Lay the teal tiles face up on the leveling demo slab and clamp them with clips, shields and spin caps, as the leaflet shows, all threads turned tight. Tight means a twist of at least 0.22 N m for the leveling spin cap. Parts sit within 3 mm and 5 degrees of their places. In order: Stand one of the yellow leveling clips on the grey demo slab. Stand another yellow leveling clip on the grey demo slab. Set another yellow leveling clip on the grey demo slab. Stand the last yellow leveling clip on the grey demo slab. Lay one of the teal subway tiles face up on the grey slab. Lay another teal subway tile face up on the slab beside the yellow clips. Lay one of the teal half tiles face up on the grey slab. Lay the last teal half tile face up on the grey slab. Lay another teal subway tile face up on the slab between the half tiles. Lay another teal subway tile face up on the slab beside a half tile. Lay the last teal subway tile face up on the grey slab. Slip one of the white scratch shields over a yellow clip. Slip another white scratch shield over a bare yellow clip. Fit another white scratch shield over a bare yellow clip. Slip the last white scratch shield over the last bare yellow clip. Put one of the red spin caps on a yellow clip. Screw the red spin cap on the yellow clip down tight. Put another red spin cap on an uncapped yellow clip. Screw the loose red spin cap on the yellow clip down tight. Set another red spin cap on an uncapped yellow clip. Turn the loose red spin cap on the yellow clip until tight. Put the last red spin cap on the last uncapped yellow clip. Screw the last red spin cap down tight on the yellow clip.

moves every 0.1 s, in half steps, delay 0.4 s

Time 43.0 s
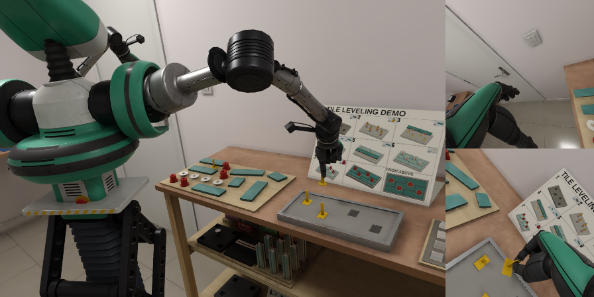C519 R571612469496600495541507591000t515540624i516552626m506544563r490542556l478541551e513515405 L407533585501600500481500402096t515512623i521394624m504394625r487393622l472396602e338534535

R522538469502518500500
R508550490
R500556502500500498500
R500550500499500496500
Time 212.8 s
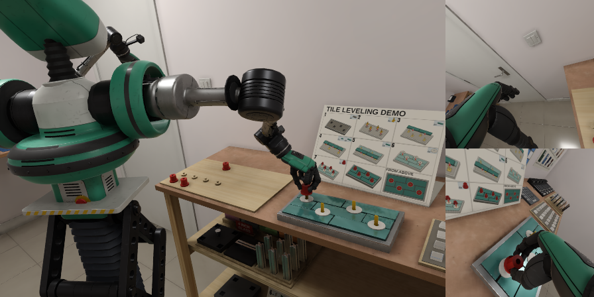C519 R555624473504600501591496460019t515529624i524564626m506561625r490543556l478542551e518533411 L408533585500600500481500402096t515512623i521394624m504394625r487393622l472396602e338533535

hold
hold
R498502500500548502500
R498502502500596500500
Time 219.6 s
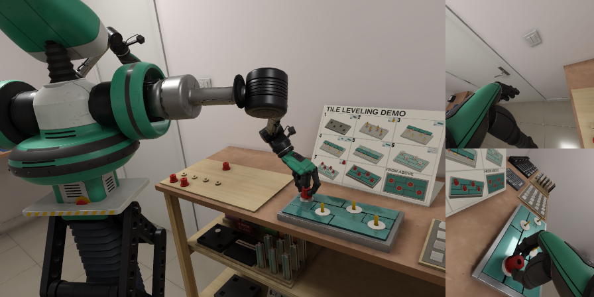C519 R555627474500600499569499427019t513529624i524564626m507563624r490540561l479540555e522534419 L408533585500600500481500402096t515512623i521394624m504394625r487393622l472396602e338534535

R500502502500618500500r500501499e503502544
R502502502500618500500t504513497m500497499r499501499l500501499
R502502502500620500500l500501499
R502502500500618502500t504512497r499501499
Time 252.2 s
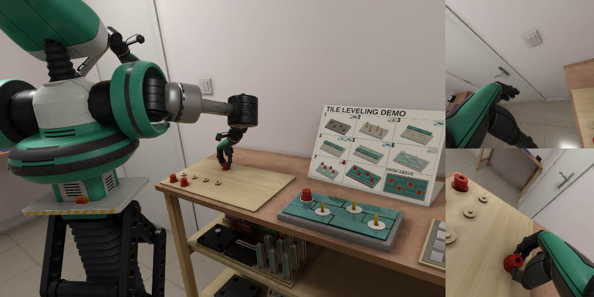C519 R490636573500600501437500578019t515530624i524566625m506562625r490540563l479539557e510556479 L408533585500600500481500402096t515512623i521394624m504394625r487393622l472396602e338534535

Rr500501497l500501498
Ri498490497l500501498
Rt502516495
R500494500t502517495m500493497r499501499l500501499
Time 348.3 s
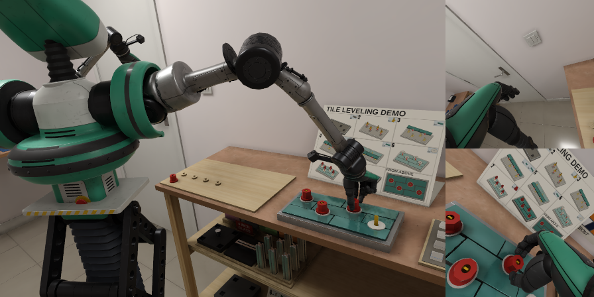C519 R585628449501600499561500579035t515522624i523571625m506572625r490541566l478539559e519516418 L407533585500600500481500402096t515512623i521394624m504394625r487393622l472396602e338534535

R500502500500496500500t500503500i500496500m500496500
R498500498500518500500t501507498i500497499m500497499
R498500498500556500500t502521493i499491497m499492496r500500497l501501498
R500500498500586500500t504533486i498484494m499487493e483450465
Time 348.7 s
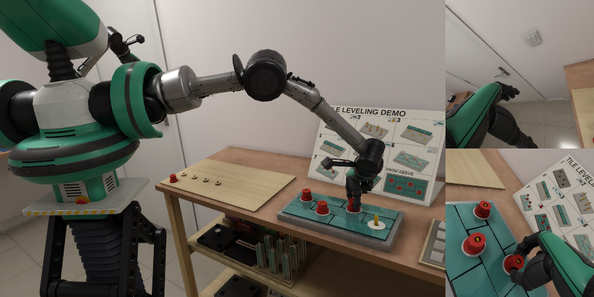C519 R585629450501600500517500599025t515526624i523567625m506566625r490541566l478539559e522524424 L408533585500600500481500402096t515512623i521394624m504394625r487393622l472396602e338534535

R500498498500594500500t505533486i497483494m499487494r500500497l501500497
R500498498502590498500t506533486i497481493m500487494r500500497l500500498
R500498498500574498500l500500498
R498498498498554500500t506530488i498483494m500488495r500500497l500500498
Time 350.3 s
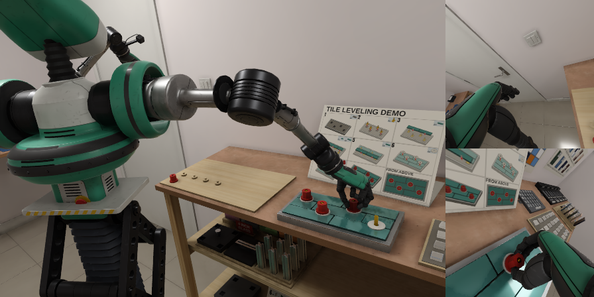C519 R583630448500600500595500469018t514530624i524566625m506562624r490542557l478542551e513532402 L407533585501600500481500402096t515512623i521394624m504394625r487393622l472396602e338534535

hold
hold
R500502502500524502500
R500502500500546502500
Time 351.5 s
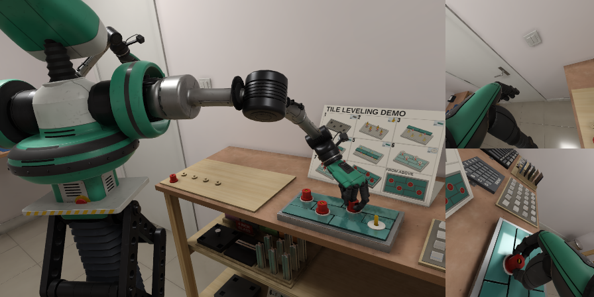C519 R583630449500600499554499416017t510531623i524563625m506561624r490543556l478542551e521535417 L407533585501600500481500402096t515512623i521394624m504394625r487393622l472396602e338534535

R498502500t518534484m500485492
hold
R500502500500506502500t519534484i496481492
R500502502500524502500
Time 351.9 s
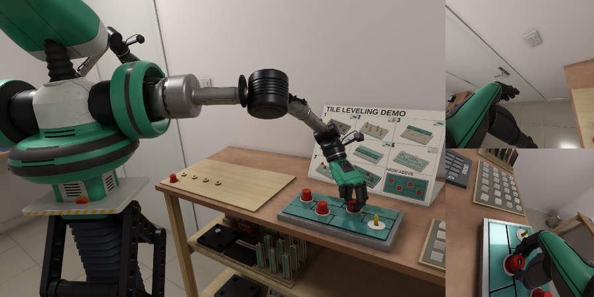C519 R583630449500600499525499403015t508532623i525562625m506561625r490543556l478542551e523536426 L408533585500600500481500402096t515512623i521394624m504394625r487393622l472396602e338534535

R500502502500542502500t520534483i495480491m499484492
R500502502500534500500
R500502502500516500500t521535483
hold
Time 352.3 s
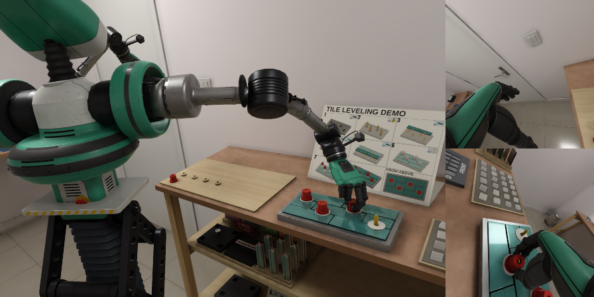C519 R583630449500600499522499403015t508532623i525563625m507562624r490543556l478542551e523536427 L407533585501600500481500402096t515512623i521394624m504394625r487393622l472396602e338534535

Rt518533484m499490496
R510502500502496500500
R510500498500468500500i499478491m499494497
R510500498500442500500t513525489i500483494m500496498
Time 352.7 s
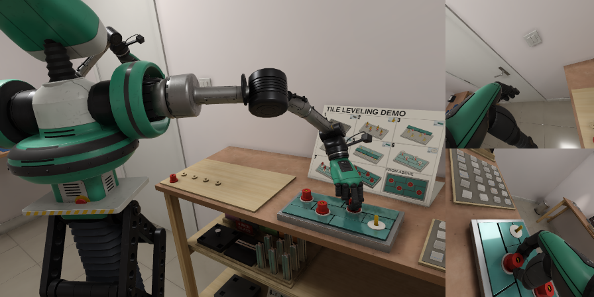C519 R582630449499600499504499400012t512533623i521565625m506556622r490543556l478542551e524536432 L407533585501600500481500402096t515512623i521394624m504394625r487393622l472396602e338534535

R510498498502452498500t504509498i500494499m500499500
Rt497500500i501500500m501502501
Rt496499500m500504501
Rt497499499i500501499m500505500
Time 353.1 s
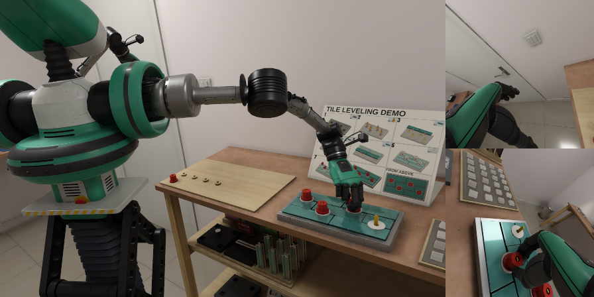C519 R581630449499600499518499402011t515533623i520565625m506554622r490543556l478542551e524536430 L407533585501600500481500402096t515512623i521394624m504394625r487393622l472396602e338534535

Rt499499499i500502500m500505501
R509500502t500495500i500505500m501511502r500499501l500499501
Rt501491500i502510500m501518503r500500503
R506500501t502491501i502508500m501520503r500498506l501498505
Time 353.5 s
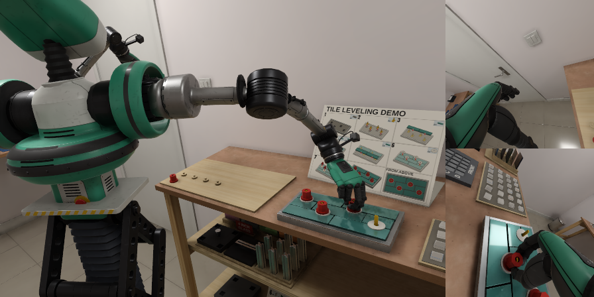C519 R582630449499600499532499405016t514530624i521567625m506554621r490543556l478542551e523535424 L407533585501600500481500402096t515512623i521394624m504394625r487393622l472396602e338534535

Rt502495501i502503500r500499503l501499504
Ri501498500m500502501r500497504l501498504
Ri501496500m500497500r500499505l500499505
Rm500496500
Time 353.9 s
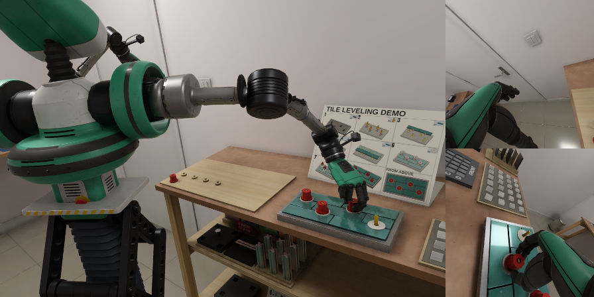C519 R583630449500600499532500405033t513524623i522574625m506568624r490543558l478541552e523535425 L407533585501600500481500402096t515512623i521394624m504394625r487393622l472396602e338534535

Rr500500502
Rr500500501
R500496500
R500470500
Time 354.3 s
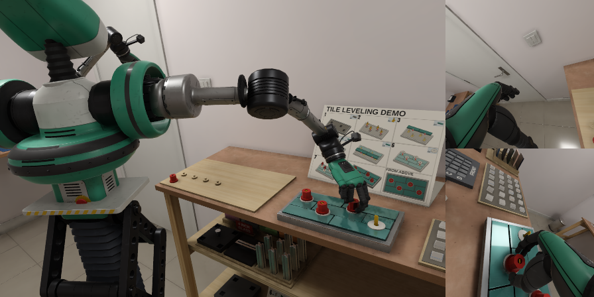C519 R583630449500600499532499405039t515520624i523574625m507574625r490540564l478538558e523535425 L408533585500600500481500402096t515512623i521394624m504394625r487393622l472396602e338534535

R495444505500496500500
R476438523500480500500
R454452544500462500500
R435472564500448500500
R427488572500442500500
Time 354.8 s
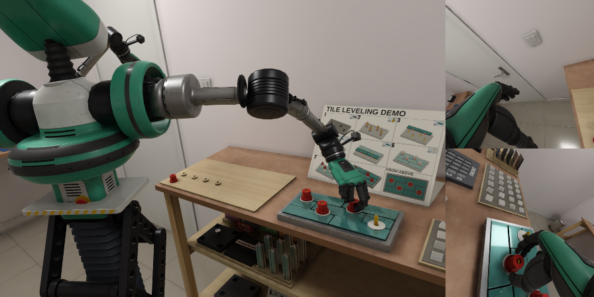C519 R583628449500600499533499405037t515520624i524573625m507573625r490540566l478539560e523535423 L408533585500600500481500402096t515512623i521394624m504394625r487393622l472396602e338534535

R424496576500440500500
R423498575502440502500
R421498575502438502500
R421496575500438500500
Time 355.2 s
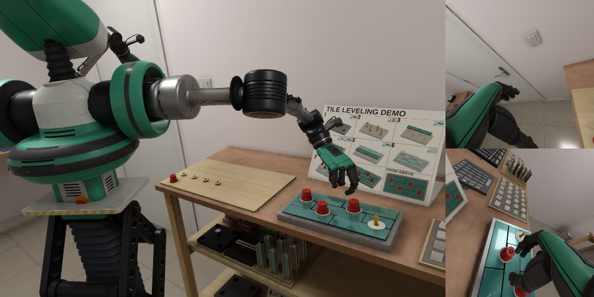C519 R575618457500600499553500415037t515520624i524573625m507573625r490540566l478539560e520534415 L407533585500600500481500402096t515512623i521394624m504394625r487393622l472396602e338534535

R421496575500440500500
R421498575500440502500
R421498575502440502500
R421498575502438502500
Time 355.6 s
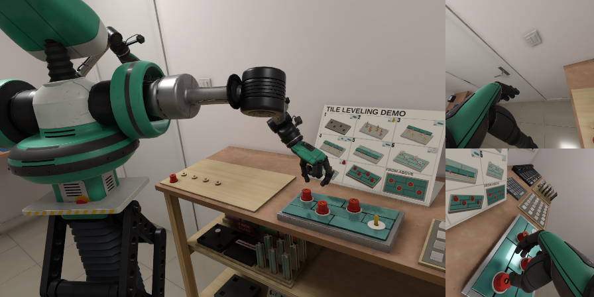C519 R560618473500600500584500445037t515520624i524573625m507573625r490540566l478539560e519532413 L408533585500600500481500402096t515512623i521394624m504394625r487393622l472396602e338534535

R421498573502438502500
R418500571500440500500
R417500574500440500500
R417500574500440502500
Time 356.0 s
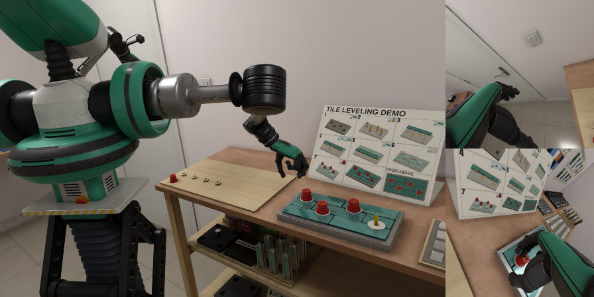C519 R544617488500600499599500485037t515520624i524573625m507573625r490540566l478539560e520531415 L408533585500600500481500402096t515512623i521394624m504394625r487393622l472396602e338534535

R419498573500440502500
R419498573502440502500
R419498573502438502500
R416498572500438502500
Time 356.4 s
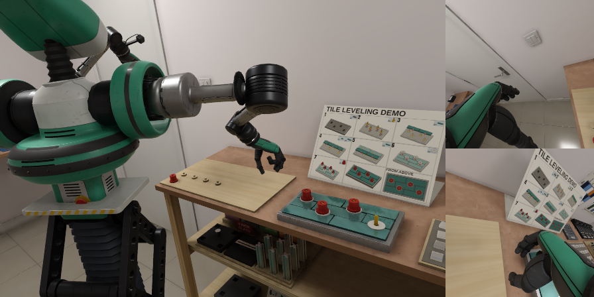C519 R528617504500600499596500528037t515520624i524573625m507573625r490540566l478539560e522532422 L407533585500600500481500402096t515512623i521394624m504394625r487393622l472396602e338534535

R416498570500440500500
R414500568500440502500
R411500565502440502500
R408500561502440502500e498506564
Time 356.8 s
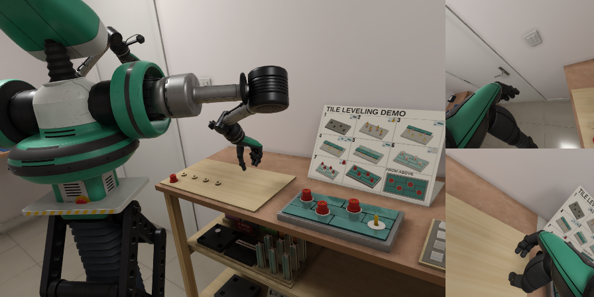C519 R511617519499600499575501566037t515520624i524573625m507573625r490540566l478539560e524534431 L408533585500600500481500402096t515512623i521394624m504394625r487393622l472396602e338534535

R405500554502440502500
R402498550502438500500
R394500544502438500500
R392500540502440502500
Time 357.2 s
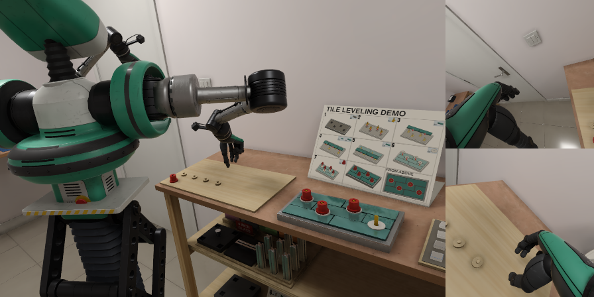C519 R494617533499600498541502591037t515520624i524573625m507573625r490540566l478539560e525537443 L408533585500600500481500402096t515512623i521394624m504394625r487393622l472396602e338534535

R389500535502440502500e477502578
R388500533500440502500e470498584
R388500533502440500500e462496587
R388502533502440502500e453498589
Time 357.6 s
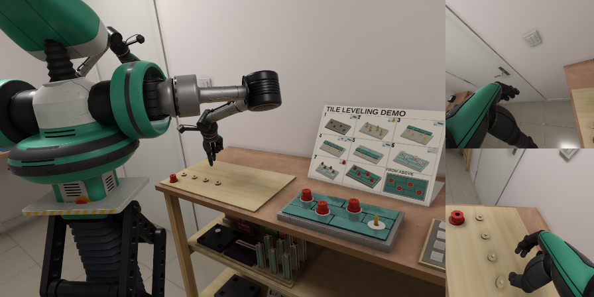C519 R473617544500600499498501600037t515520624i524573625m507573625r490540566l478539560e523539457 L408533585500600500481500402096t515512623i521394624m504394625r487393622l472396602e338534535

R392508530502442502500e448498586
R402512530502448502500
R434526519500466502500
R467536509500482502500
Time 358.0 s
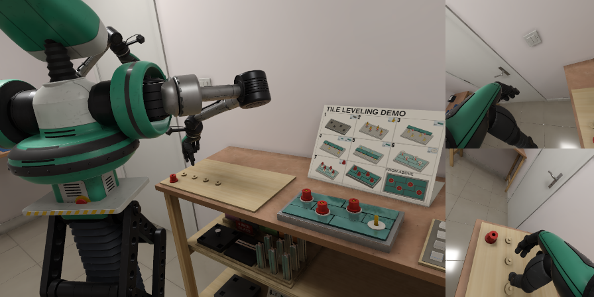C519 R451618551500600499457501590037t515520624i524573625m507573625r490540566l478539560e517539474 L408533585500600500481500402096t515512623i521394624m504394625r487393622l472396602e338534535

R492528502
hold
hold
R502500498
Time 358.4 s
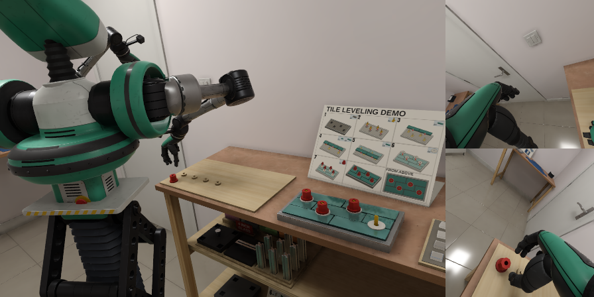C519 R431620557500600500428500570037t515520624i524573625m507573625r490540566l478539560e507539490 L407533585500600500481500402096t515512623i521394624m504394625r487393622l472396602e338534535

R500504500
R500520502500500498500
R499536506
R499542504
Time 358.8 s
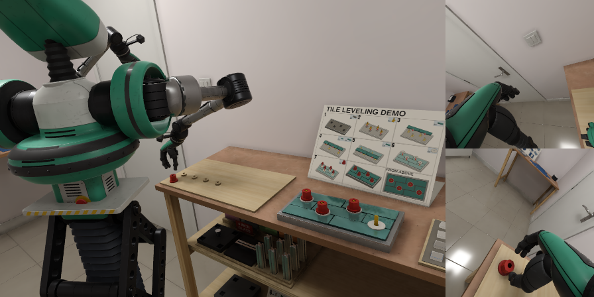C519 R430624558499600500426499568037t515520624i524573625m507573625r490540566l478539560e506541491 L408533585500600500481500402096t515512623i521394624m504394625r487393622l472396602e338534535

R501538504
R500532502
R500528500e491508506
R500516500
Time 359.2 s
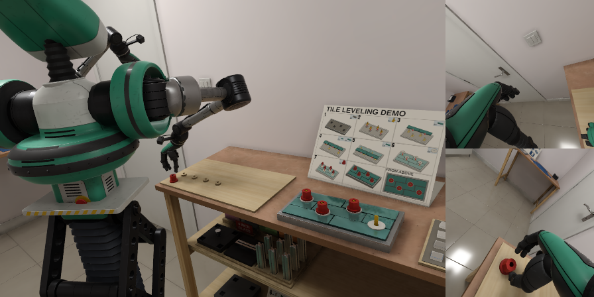C519 R430628558500600500426500568037t515520624i524573625m507573625r490540566l478539560e504543492 L407533585500600500481500402096t515512623i521394624m504394625r487393622l472396602e338534535

hold
hold
R500500500t500503500i500498500m500498500
Rt500505500i500496500m500496500
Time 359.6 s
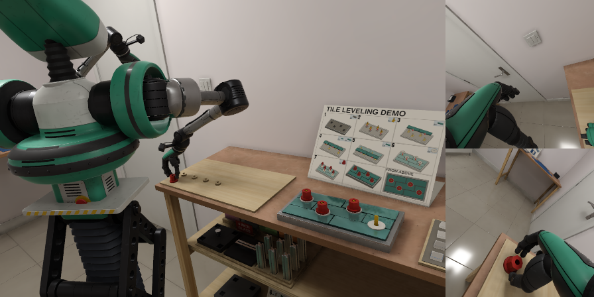C519 R430635559500600500426500568037t515520624i524573625m507573625r490540566l478539560e502547493 L408533585500600500481500402096t515512623i521394624m504394625r487393622l472396602e338534535

Ri500496500m500496500
Rt500504500i500496500m500496500
Rt500504500i500496500m500496500
Rt500504500i500496500m500496500
Rt500504500i500496500m500496500
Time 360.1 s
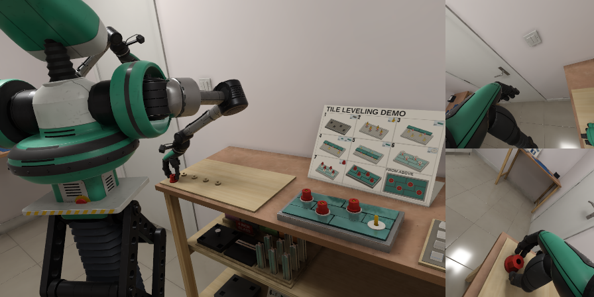C519 R430636559500600500426500568034t515523624i524571625m507571625r490540566l478539560e502546493 L408533585500600500481500402096t515512623i521394624m504394625r487393622l472396602e338534535

Rt500499500i500501500m500496500
Ri500501500m500496500
Rm500495500
Rt501509498i500495499m500498499
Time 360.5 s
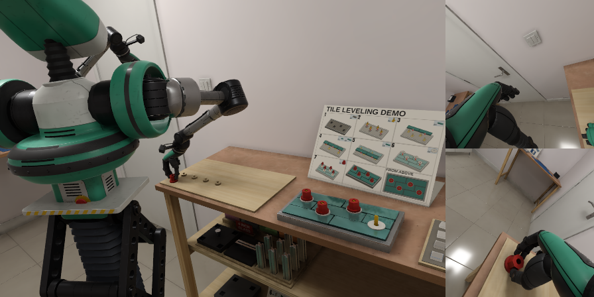C519 R430636559500600500426500568025t515527624i524567625m507566625r490540566l478539560e502546493 L407533585500600500481500402096t515512623i521394624m504394625r487393622l472396602e338534535

Rt501515496i499493498m499497498r500500497l501500497
R500498500t501512497i499494499m500498498
R500488500t501511497i499494498m500496498r500500497l501501497
R500476500t501512497i499492498m500495498r500500497l501501497
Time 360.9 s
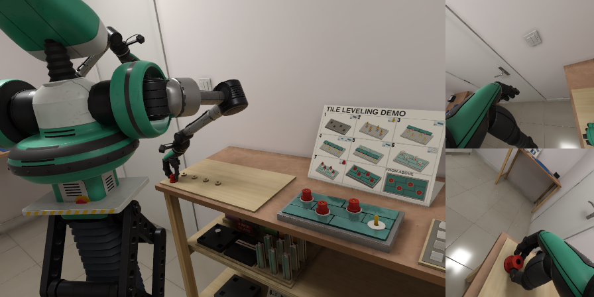C519 R430636559500600500426500568024t515526625i524567625m507562625r490540566l478539560e502546493 L407533585500600500481500402096t515512623i521394624m504394625r487393622l472396602e338534535

R500472500t501513497i499491498
R500474498r500500497l500500498
R500484498r500501497l500500498
Rt502514496m500495498l500500498
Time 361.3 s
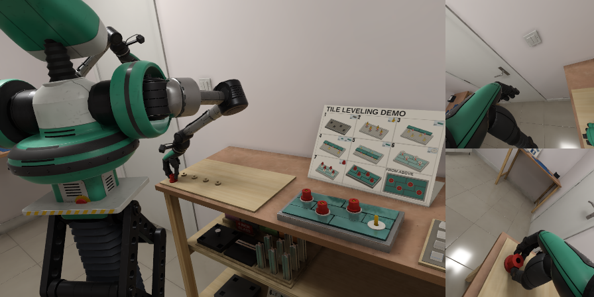C519 R430635559500600500426500568020t515529624i524566625m506562625r490540563l479539557e502546493 L407533585500600500481500402096t515512623i521394624m504394625r487393622l472396602e338534535

hold
Rr500501498l500501498
R500496500
R500472500
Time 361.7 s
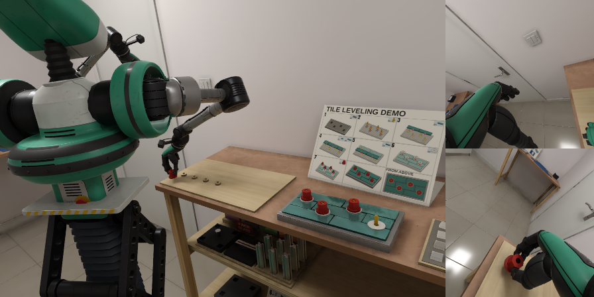C519 R430630559500600500426500568019t514529624i524565626m506562624r490540560l479540554e504544492 L408533585500600500481500402096t515512623i521394624m504394625r487393622l472396602e338534535

R504444497r500501499l500501499
R516424489500504500500
R534424477498506500500e539456462
R561448459496510499500t503516496i498490497m499494498
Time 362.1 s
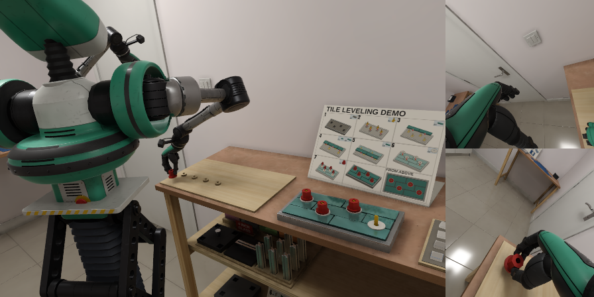C519 R430630559500600500426500568019t514530624i524565626m507562624r490542557l478541551e504544492 L407533585500600500481500402096t515512623i521394624m504394625r487393622l472396602e338534535

R583478445496514499500t503518494m499493497r499501499
R596496438496516501500t503520494i498488496m499492497
R598498438496516501500
R595498436494514499500t503519494
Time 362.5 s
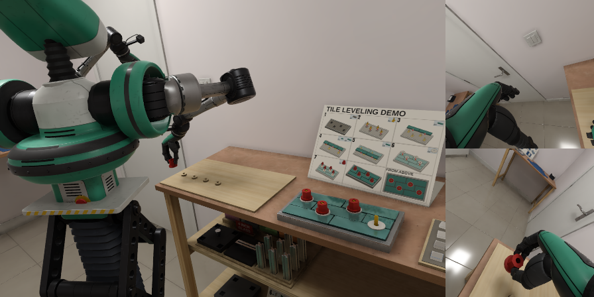C519 R435615556500600500429500570019t514530624i524565626m507562624r490542556l478541551e509538487 L407533585501600500481500402096t515512623i521394624m504394625r487393622l472396602e338534535

R595498436494516499500
R596498438496516499500
R596498440496514499500
R596496440496514501500
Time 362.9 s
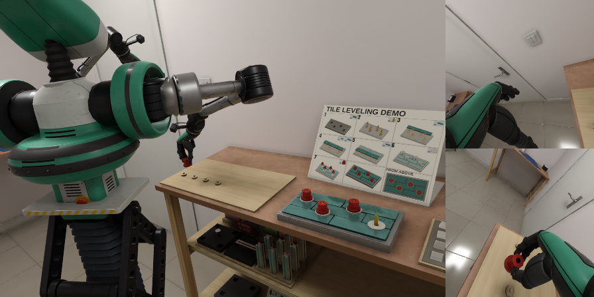C519 R454614543500600498437501577018t515530624i524565625m506561624r489543556l478541551e520535469 L408533585501600500481500402096t515512623i521394624m504394625r487393622l472396602e338534535

R598494440498514500500
R598492442498512498500
R599490445500512498500
R600488447500512498500e478504411
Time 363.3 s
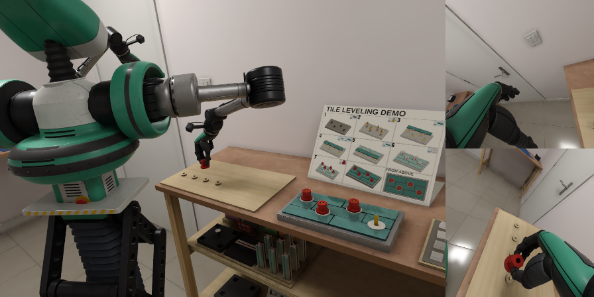C519 R473613530499600495445504584018t515530624i524565625m505561624r489543556l478541551e525535447 L407533585501600500481500402096t515512623i521394624m504394625r487393622l472396602e338534535

R600486447500512498500e473506418
R600486447500510500500e473508426
R600484447502510500500e473502436
R599490445500510498500e473510446
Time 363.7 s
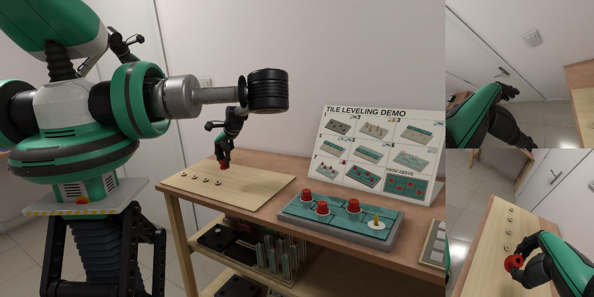C519 R493611518499600496453504588018t515530624i524565625m505561624r489543556l478541551e523534426 L408533585501600500481500402096t515512623i521394624m504394625r487393622l472396602e338534535

R600486447502510498500
R600484449502510498500t503517495m500495498
R600486447502510498500t502515496i498490497
R600486447500512498500t502514496m501496499
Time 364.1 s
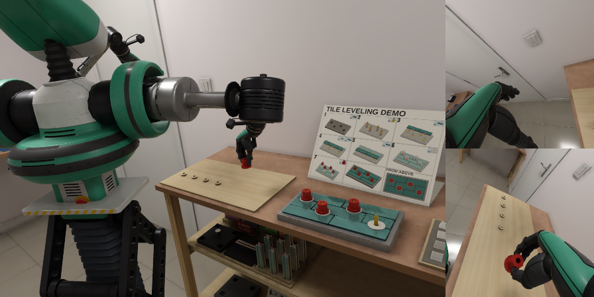C519 R513608507499600497460503592018t515530624i524565625m505561624r489543556l478541551e518536410 L408533585500600500481500402096t515512623i521394624m504394625r487393622l472396602e338534535

R600486447500512500500t502513496i499491497m501497499
R596484450502510500500t502515496i499490497m500496499e492514491
R590486451502510498500t502513496i499491497m500496498
R574490461502508498500
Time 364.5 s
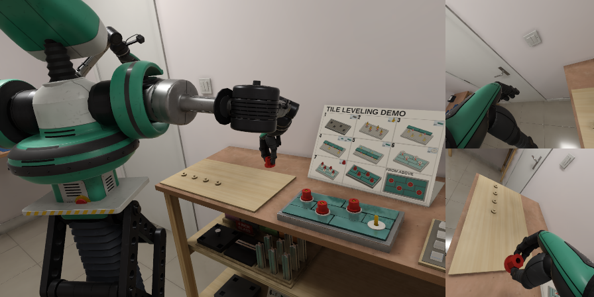C519 R533606496500600498467502594019t515530624i523565625m506561624r489543556l478541551e513537402 L407533585501600500481500402096t515512623i521394624m504394625r487393622l472396602e338534535

R555492471500506498500
R530494486t502515496
R509498496t502514497
hold
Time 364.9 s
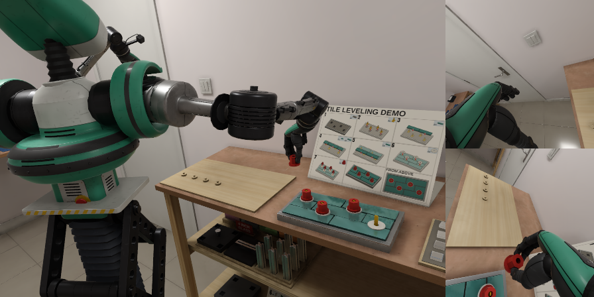C519 R552603486501600499474501597019t515529624i524565625m506561625r489543556l478541551e511539399 L408533585501600500481500402096t515512623i521394624m504394625r487393622l472396602e338534535

hold
hold
R500498498e496524499
R502498498e492546500
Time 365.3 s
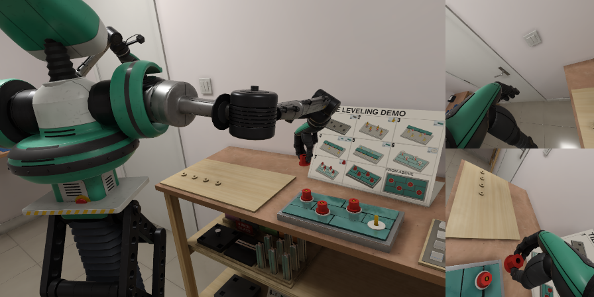C519 R557602483501600499476501597019t515529624i524565625m506561624r489543556l478541551e512539400 L408533585500600500481500402096t515512623i521394624m504394625r487393622l472396602e338534535

Re490554502
Re489554504
R500498500e487558509
Re486562513
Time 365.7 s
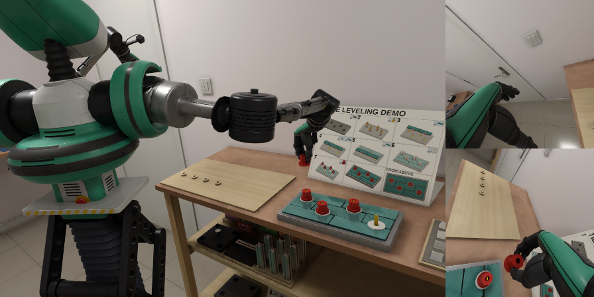C519 R557602483501600499476501597019t515529625i524565625m506561624r489543556l478541551e511541400 L407533585500600500481500402096t515512623i521394624m504394625r487393622l472396602e338534535

R502498498e485562517
Re484560522
Re485558525
R500500500500500498500e484558530
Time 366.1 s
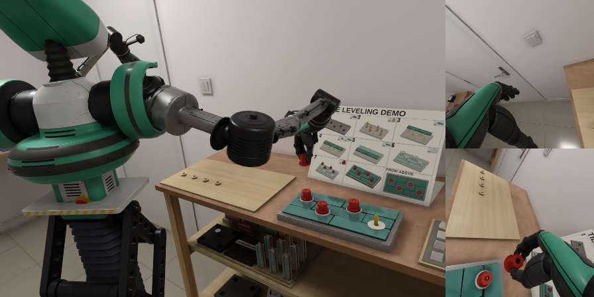C519 R557602483501600499476501597019t515529625i524565625m506561624r489543556l478541551e509552401 L408533585500600500481500402096t515512623i521394624m504394625r487393622l472396602e338534535

Re483560536
R502498500e482556540
R502498498500502500500e483552546
Re484550550
